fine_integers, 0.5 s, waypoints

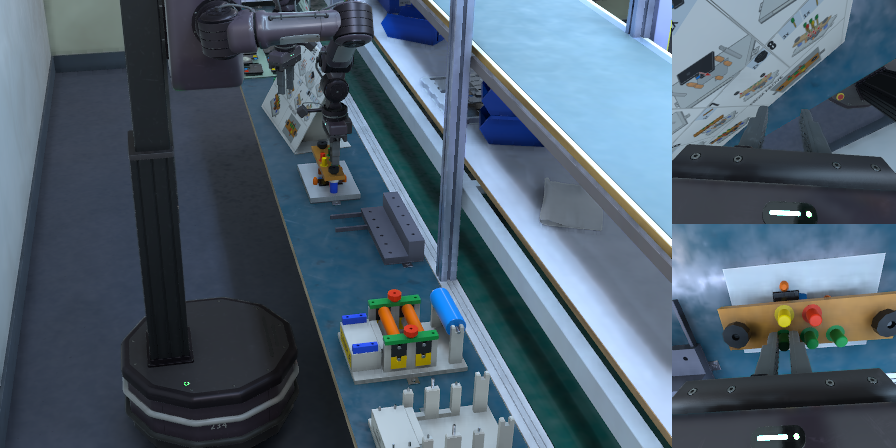R 374 -37 90, 0 0 -100, 0 100 0, 12. L 300 345 158, 0 0 -100, -64 -76 0, 37. Base. Camera -104 -2467 1238, 17 86 -48, 98 -20 0
37403,-3677,8963,16,31402,-34,1190,30040,34502,15808,29484,-10766,-57,3745,0,0,0

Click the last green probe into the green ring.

37470,-3622,9189,21,31419,-25,2690,30031,34512,15761,29485,-10769,-58,3746,-1,4,2
